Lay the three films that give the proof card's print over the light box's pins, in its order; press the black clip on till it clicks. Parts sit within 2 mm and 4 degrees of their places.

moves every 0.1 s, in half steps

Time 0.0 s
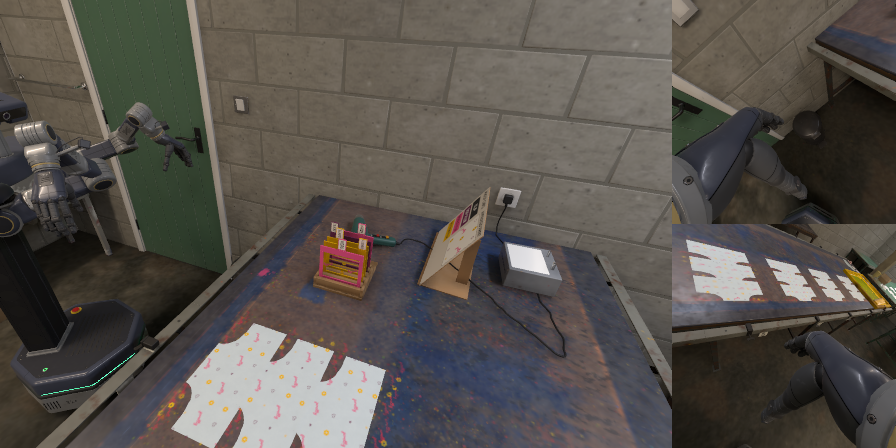C531 R324625450512599510538505407096t515488623i521606624m504606625r487607622l472604602e294625524 L343635577505598480449486415096t515512623i521394624m504394625r487393622l472396602e274621607

R497498500 L497498500
R497494500 L497494500
R497480500e500484500 L497480503e501482499
R497462500e500466500 L497464503e500466500
R496452501e501458499 L496452501e500458497
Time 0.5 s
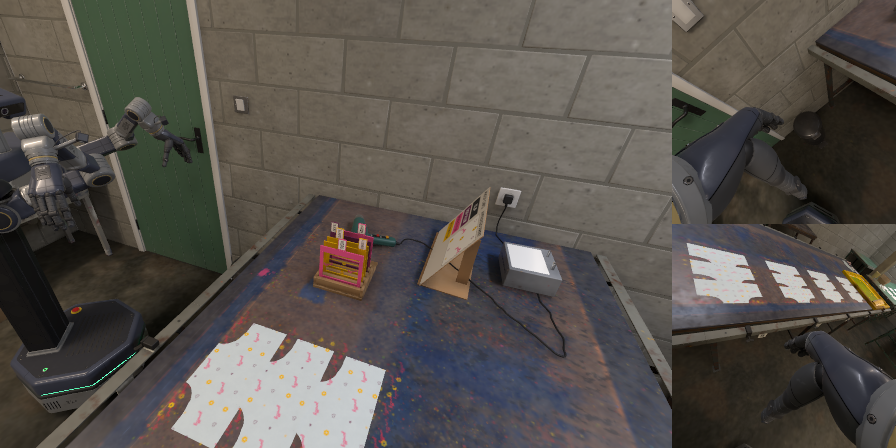C531 R324620450511599510538505407096t515488623i521606624m504606625r487607622l472604602e294620524 L343629578505598480449486415096t515512623i521394624m504394625r487393622l472396602e274616607

R496452501e501458499 L497452500e500456494
R499454501e500458500 L497454500e500458497
R499460501e501462501 L497460500e501462499
R499472501e501470504 L497472500e502470506
hold
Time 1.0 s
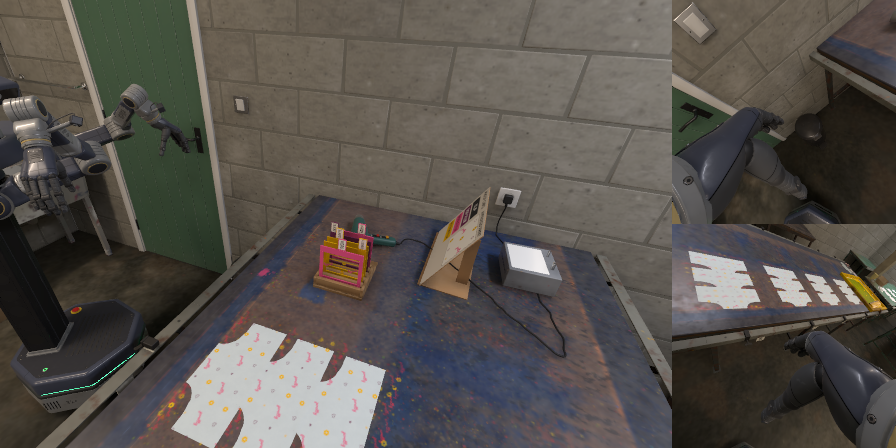C531 R324609450512599510538505407096t515488623i521606624m504606625r487607622l472604602e294609524 L342619577505598480449486415096t515512623i521394624m504394625r487393622l472396602e274605607

hold
L499500501
hold
hold
hold
Re517518483
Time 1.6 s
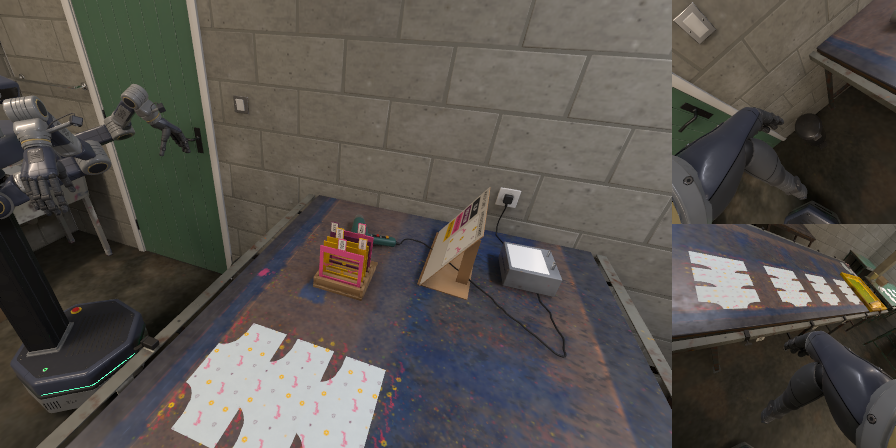C531 R324610450511599510538505407096t515488623i521606624m504606625r487607622l472604602e294609524 L343619577505598480449486415096t515512623i521394624m504394625r487393622l472396602e274605607

R497498500e529536472
Re530538465
hold
Re508510491
hold
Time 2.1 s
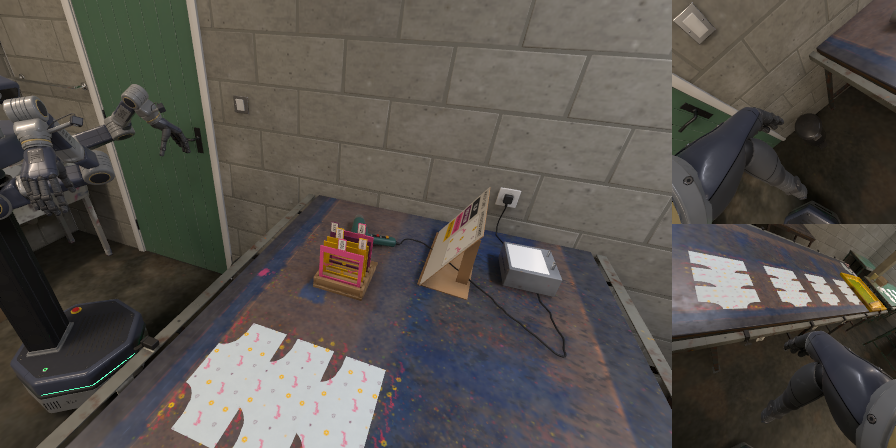C531 R324610450511599510538505407096t515488623i521606624m504606625r487607622l472604602e300615518 L343619577505598480449486415096t515512623i521394624m504394625r487393622l472396602e274605607

hold
hold
hold
B501500498
B505501495
B510503490
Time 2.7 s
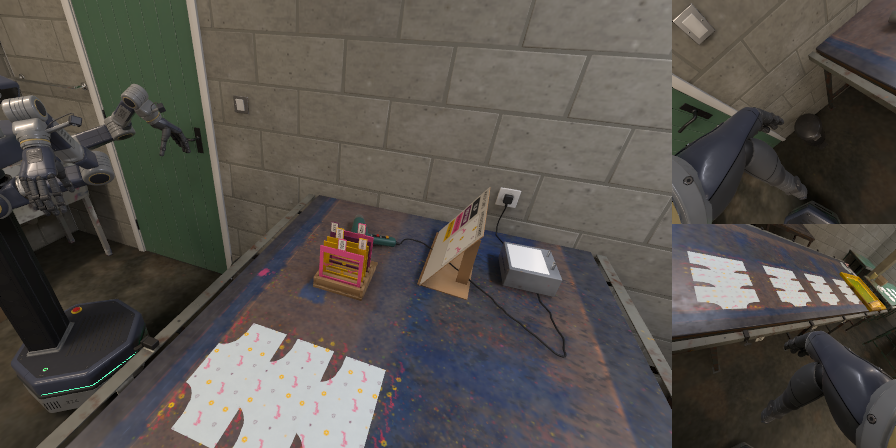C531 R324609449512599510537505407096t515488623i521606624m504606625r487607622l472604602e301615517 L343619577505598480448486416096t515512623i521394624m504394625r487393622l472396602e275605607

B515504485
B519504481
B523505477
B527507472
B531507468
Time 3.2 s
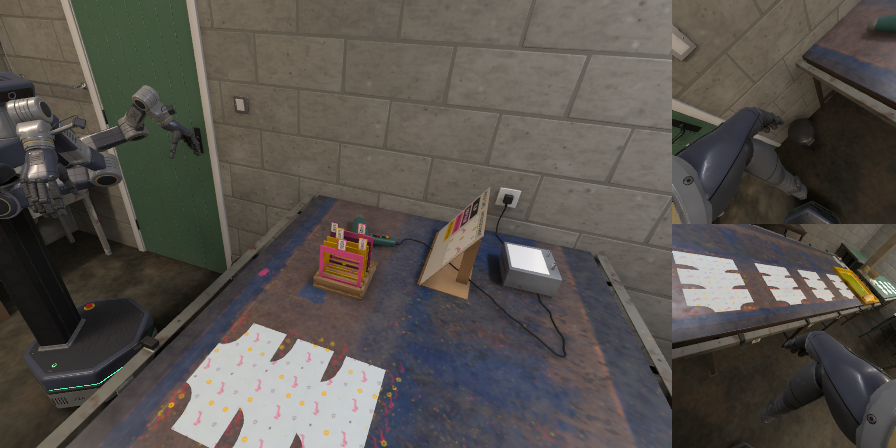C531 R328610445512599509529505405096t515488623i521606624m504606625r487607622l472604602e310616515 L357619570503598480442486420096t515512623i521394624m504394625r487393622l472396602e291605606

B535508464
B538509460
B542509457
B545509454
B548510451
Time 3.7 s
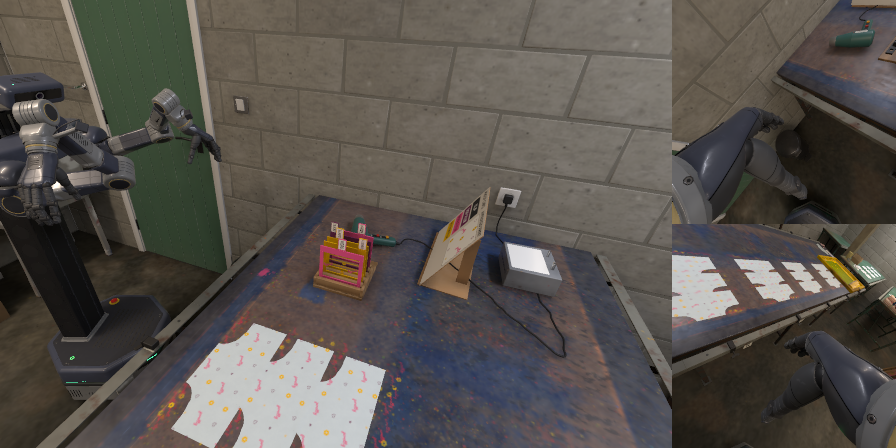C531 R333609436514599506514505401096t515488623i521606624m504606625r487607622l472604602e326615507 L382619555500598480430486430096t515512623i521394624m504394625r487393622l472396602e323605601

B550511448
B553511446
B555511444
B556512442
B557512441
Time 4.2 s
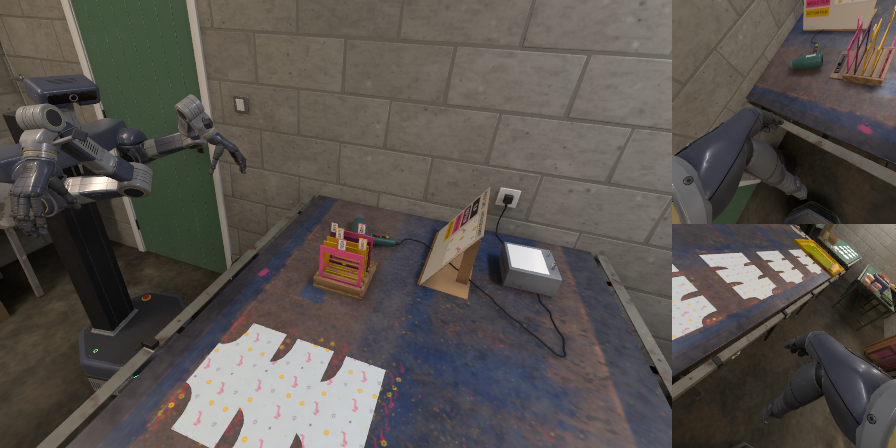C531 R337609424515599504495505400096t515488623i521606624m504606625r487607622l472604602e346615493 L408619532496598480418485445096t515512623i521394624m504394625r487393622l472396602e363605586

B558512440
B559511440
B559512440
B558512440
B558512440
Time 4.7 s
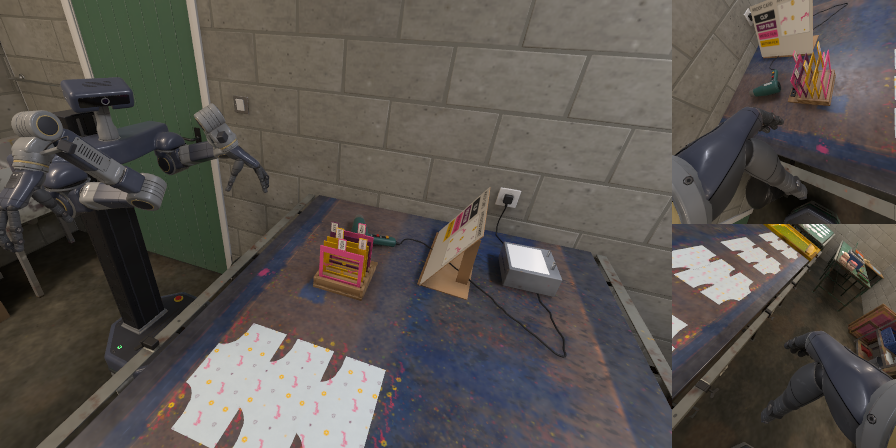C531 R339610407515599500469505405096t515488623i521606624m504606625r487607622l472604602e364615474 L436619493491598482406485468096t515512623i521394624m504394625r487393622l472396602e402605560

B557511441
B556511443
B554511445
B552511446
B549511449
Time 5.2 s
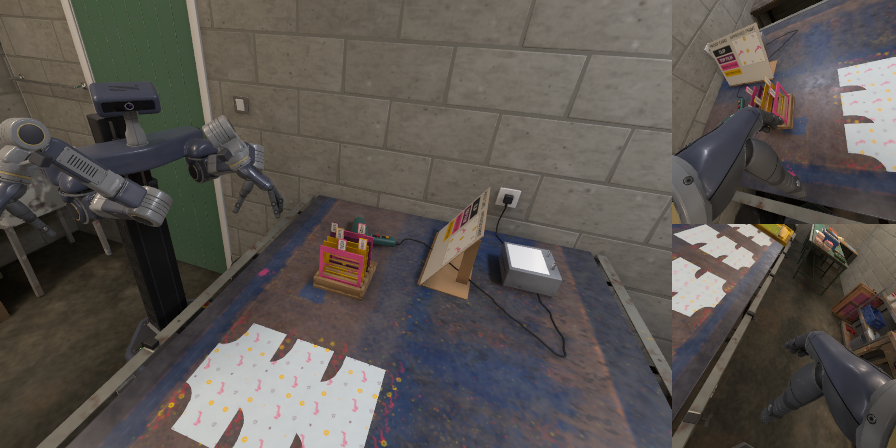C531 R337610392515599497449505414096t515488623i521606624m504606625r487607622l472604602e376615452 L450619454487598484402485489096t515512623i521394624m504394625r487393622l472396602e432605527

B547510452
B544509455
B541509457
B538509461
B534508465
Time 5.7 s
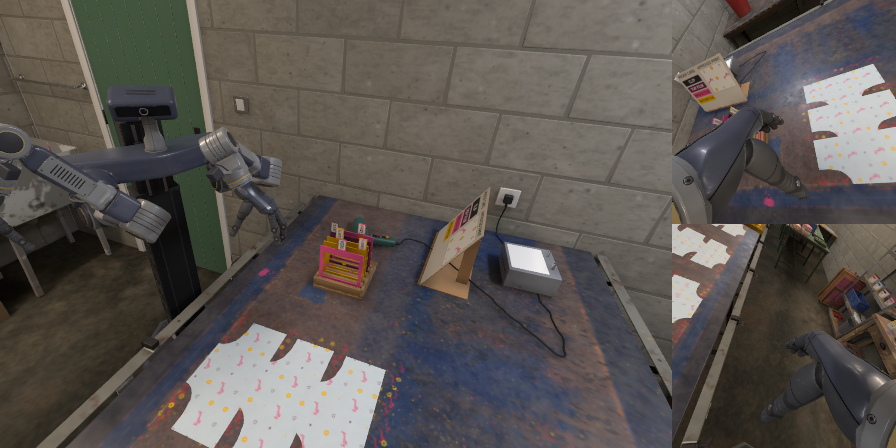C531 R334610381514599494435505424096t515488623i521606624m504606625r487607622l472604602e383615433 L456619423485598487401486506096t515512623i521394624m504394625r487393622l472396602e450605498

B530507469
B526506473
B522505478
B517504482
B513503486
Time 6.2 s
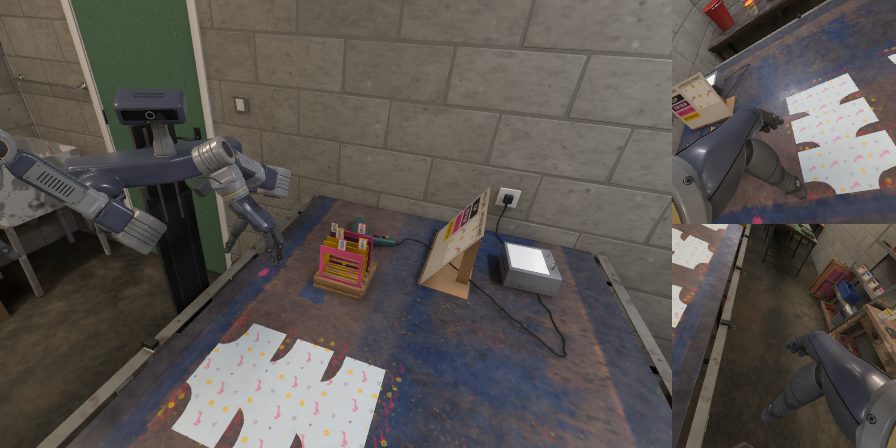C531 R331610375513599493428505431096t515488623i521606624m504606625r487607622l472604602e385615422 L456619405483598488402485516096t515512623i521394624m504394625r487393622l472396602e458605480

B509502491
hold
hold
hold
hold
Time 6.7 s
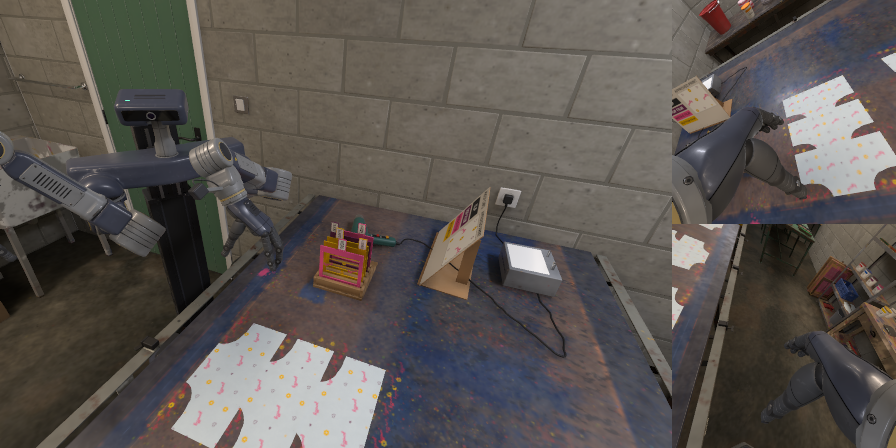C531 R330609374513599493427505432096t515488623i521606624m504606625r487607622l472604602e385615420 L456619402483598488403486518096t515512623i521394624m504394625r487393622l472396602e459605477

hold
hold
B502504500
B505514499
B509526498
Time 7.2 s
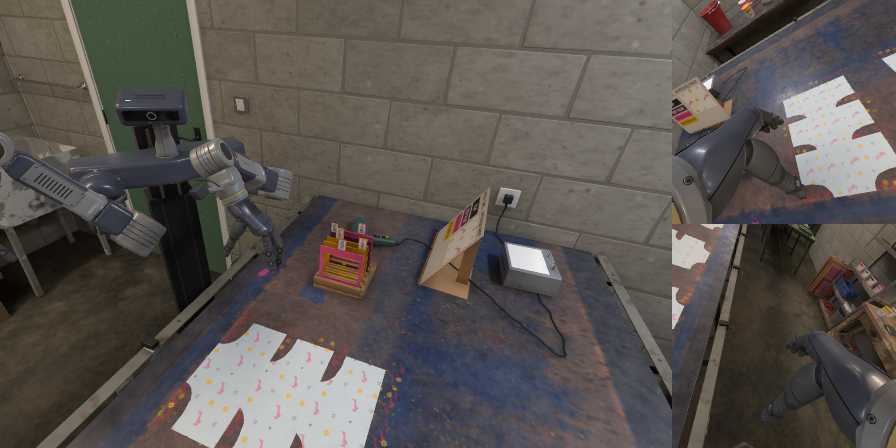C531 R331610374514599493427505432096t515488623i521606624m504606625r487607622l472604602e387615421 L457619402484598488403486518096t515512623i521394624m504394625r487393622l472396602e462605477

B513537497
B517546497
B519553497
B520557496
B520558496
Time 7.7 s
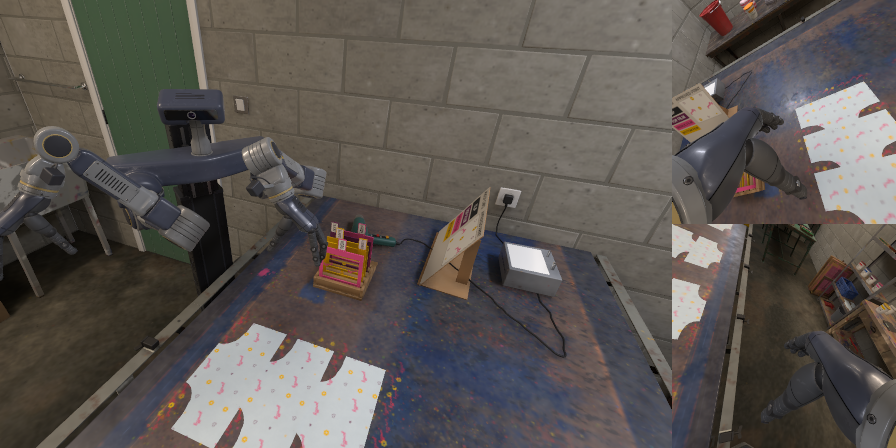C531 R358610383513599493426505433096t515488623i521606624m504606625r487607622l472604602e413616428 L484619409483598489403485519096t515512623i521394624m504394625r487393622l472396602e488605484

B520556496
B519552496
B516545497
L496498501 B513536498
B509525498
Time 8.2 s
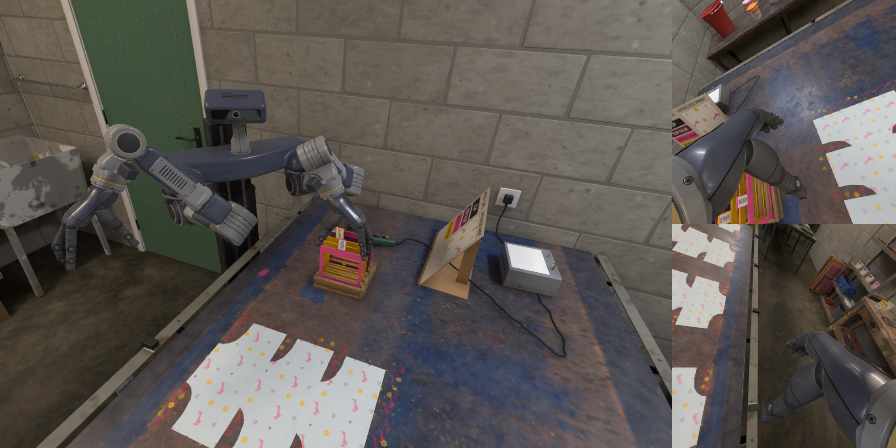C531 R383609391512599492425504434096t515488623i521606624m504606625r487607622l472604602e439615436 L509619415483598489403485520096t515512623i521394624m504394625r487393622l472396602e515605490

B505513499
hold
hold
hold
R503498503
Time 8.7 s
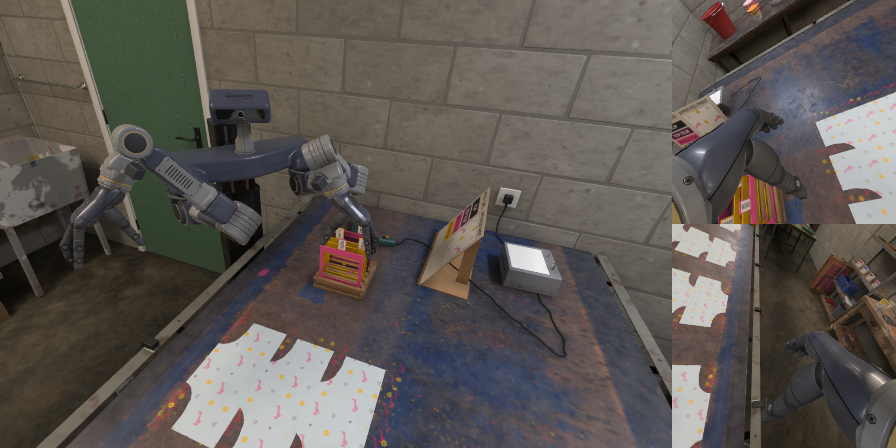C531 R386610392513599492425505434096t515488623i521606624m504606625r487607622l472604602e442615436 L512619416483598489403486520096t515512623i521394624m504394625r487393622l472396602e518605491

hold
hold
hold
hold
hold
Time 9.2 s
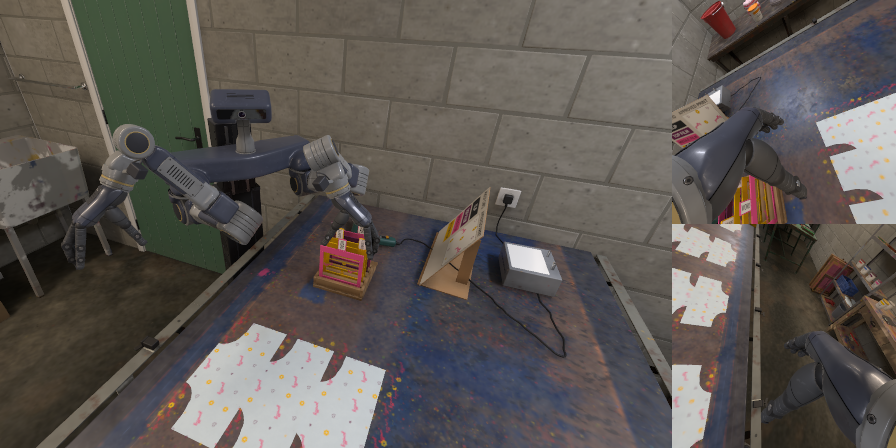C531 R386610392513599492425505434096t515488623i521606624m504606625r487607622l472604602e442615436 L513619416483598489403486520096t515512623i521394624m504394625r487393622l472396602e519605491

Lt517491502i501493497m500497500
Lt548461497i502480490m500484497r499493498l499498499
Lt560431479i504471482m500471491r498479491l496494496
Lt540411459i505468475m500462481r496474486l492488490
Lt501418454i504479482m500469480r496472481l490486487
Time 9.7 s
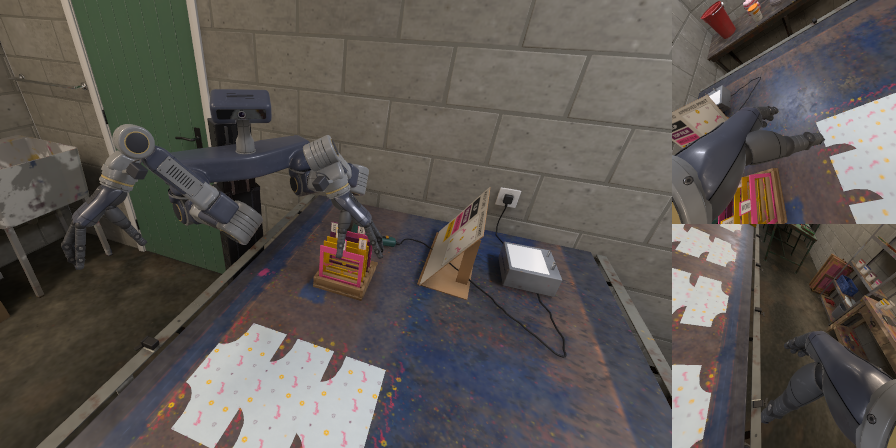C531 R386610392513599492425505434096t515488623i521606624m504606625r487607622l472604602e442615436 L513619416483598489403486520069t577451607i525368609m504366617r485375614l468391599e518605491

Lt482447468m500484488l492487486
Lt480475486i501496495m501492493r499490491
Lt488493498r499495495
L502498506t493497499i500499498
L515498526496498504500
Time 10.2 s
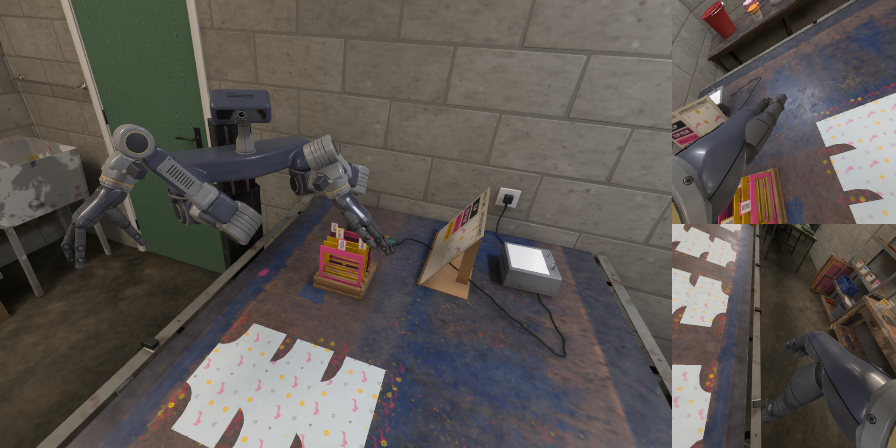C531 R386610392513599492425505434096t515488623i521606624m504606625r487607622l472604602e442615436 L513619416483598489403486520030t557397575i527357598m505346602r482355598l461380589e519605491

L530498551488496508500r500499498
L547496574485494510500e580518566
L556494587482494513500e584516586
L557492591481494514500r500499498e580520600
L555492593481492514500e568526598
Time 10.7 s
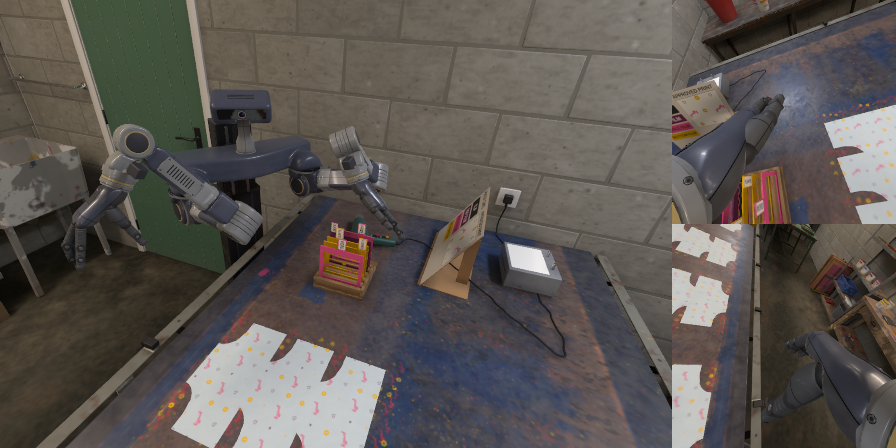C531 R387609392513599492425505434096t515488623i521606624m504606625r487607622l472604602e442615436 L525618435475593473404479518030t555396574i527357597m505346602r483357600l461380589e539610511

L554494591482492513500e557538594
L556496590482494513500e547546592
L556494590481494514500r500497497
L557494591481494514500e527544594
L556494590484494515500e518532607
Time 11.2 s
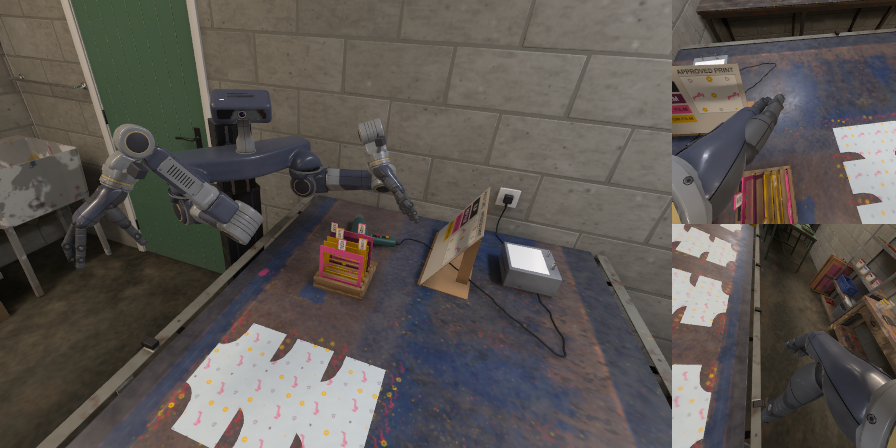C531 R387610392513599492425505434096t515488623i521606624m504606625r487607622l472604602e442615436 L539616457467583455406471516030t555396574i527357597m505346602r483356600l461380589e551622538

L554494588482492513500r500498497e505516624
L554494588482492513500e494514631
L554494591482494513500r500500499e480510628
L556496590482494513500r500501501e467510626
L556498587484490512500e466518600
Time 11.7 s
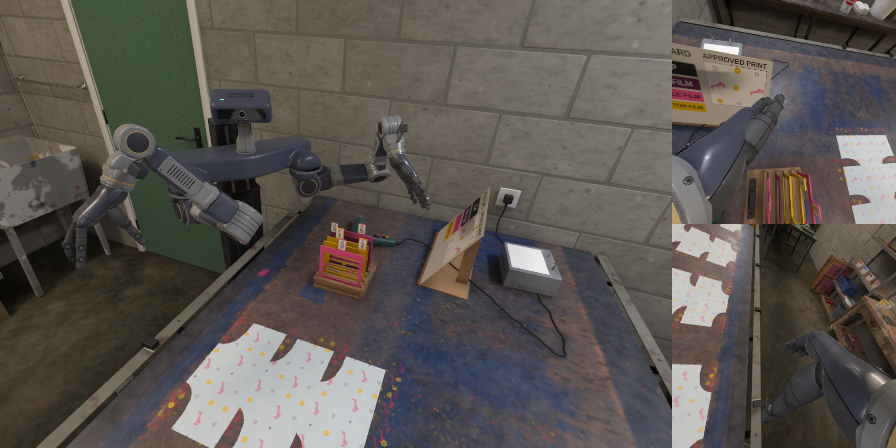C531 R387609392513599492425505434096t515488623i521606624m504606625r487607622l472604602e442615436 L556614484460567438409461516030t555396574i527357597m505346602r483355597l461380589e547626574

L557500586484488509500e470534572
L559502584485488508500e476542551
L560504583488486508500e476538543
L560508580488484508500e477530537
L562510579491480505500
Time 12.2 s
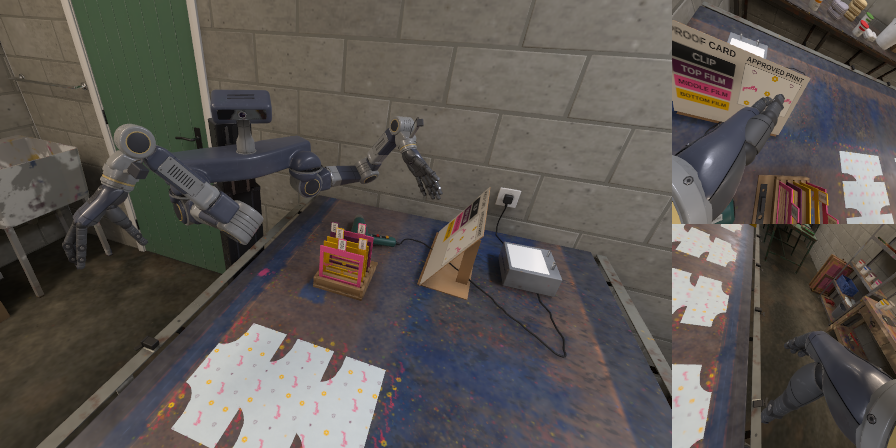C531 R387610392513599492425505434096t515488623i521606624m504606625r487607622l472604602e442616436 L571615505463556426411456511030t555396574i527357597m505346602r483355598l461380588e539636590

L564512575491478502500l499498497
L565514570493476501500
L568516568497472500500
L570520564500470500500
L572522560501470499500
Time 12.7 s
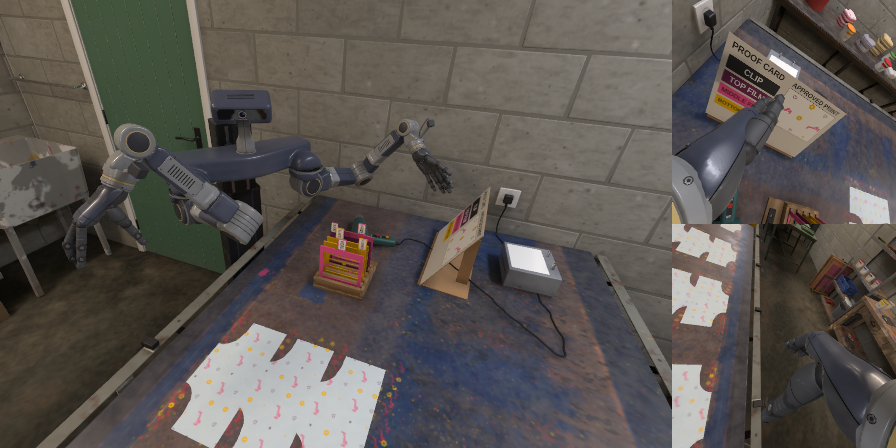C531 R387609392513599492425505434096t515488623i521606624m504606625r487607622l472604602e442616436 L593620527483550415412454490030t555396574i527357597m505346602r483355598l460380589e535642595

L573524558500468497500
L573526555502466496500
L573526553504466496500
L575524551503466497500e499496501
L574524547503468497500e501494499
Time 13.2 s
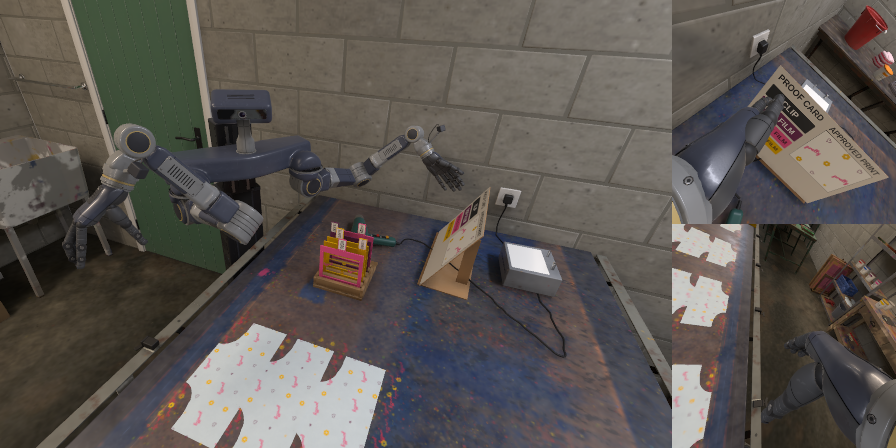C531 R387609392513599492425505434096t515488623i521606624m504606625r487607622l472604602e442615436 L616627542511552415418457463030t555396574i527357597m505346602r483355598l460380589e534643596

L573528543503472497500e508498491
L569534527503480497500e512500484
L564538512503486497500
L557542501
L550542493
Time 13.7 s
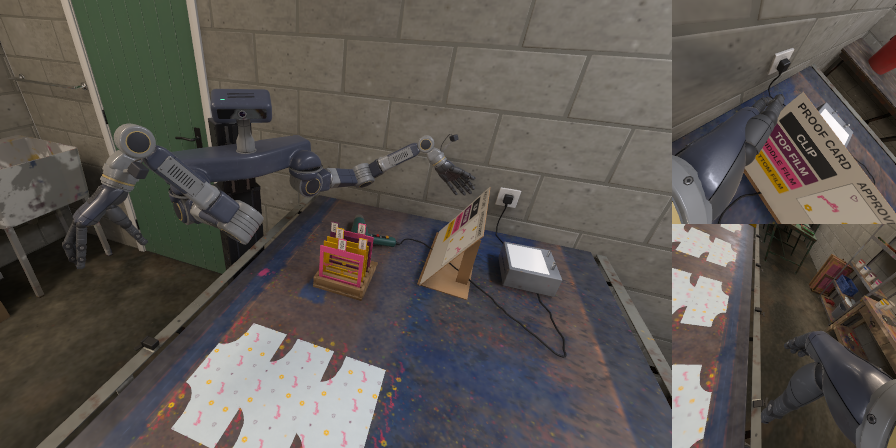C531 R387609392513599492425505434096t515488623i521606624m504606625r487607622l472604602e442615436 L636638550525554420425459449030t555396574i527357597m505346602r483355598l460380588e537643591

L540536491499498499500
L530526492
L516512494
hold
L497498500
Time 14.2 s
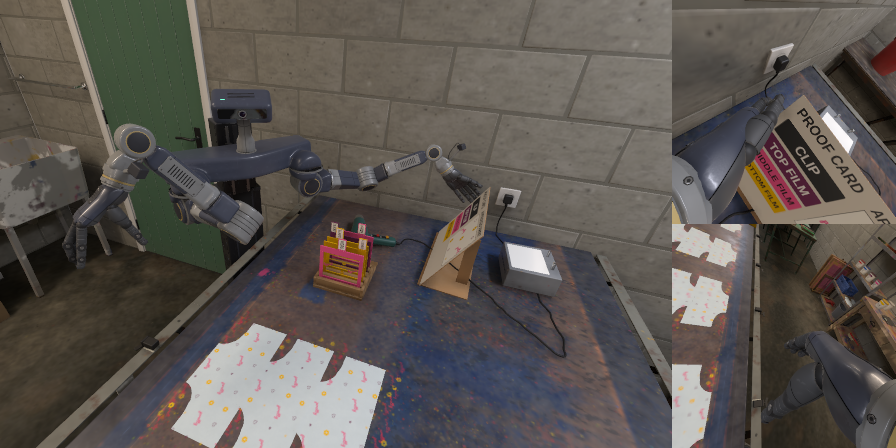C531 R387609392513599492425505434096t515488623i521606624m504606625r487607622l472604602e442615436 L643644548526553419425459449030t555396574i527357597m505346602r483355598l460379588e540644587

L496498501
hold
hold
L496496501
L494494500
hold
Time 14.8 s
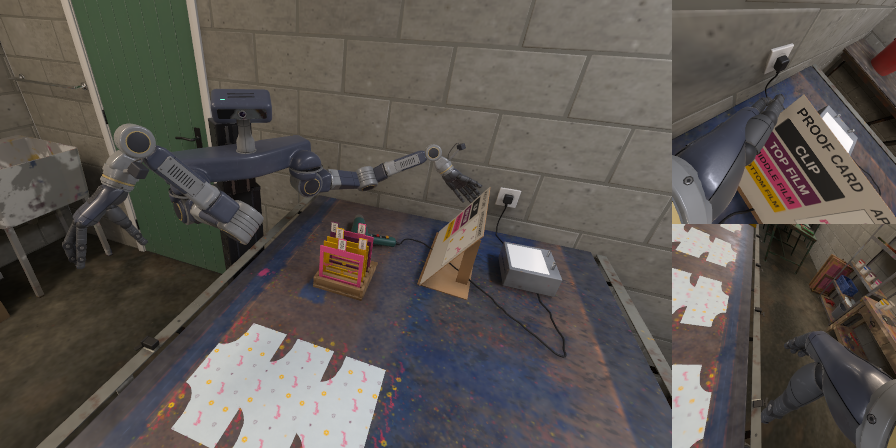C531 R387609392513599492425505434096t515488623i521606624m504606625r487607622l472604602e442615436 L643644548526553419425459448030t555396574i527357597m505346602r483355598l460379588e540644587

L496496501
Ll500498497
hold
L495498494
L488498484
L485498474
